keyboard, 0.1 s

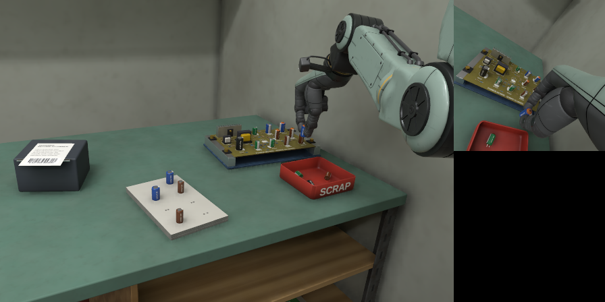R 200 283 864, -1 100 4, -22 -4 97, 2, tips 19 40 148, 22 69 150, 8 53 78, -13 50 70. Camera 1177, 2 38 93, 100 -5 0

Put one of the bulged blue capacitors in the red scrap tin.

> d10 f10 s14 q5 x2 thumb 1 0 0 middle 0 1 -1
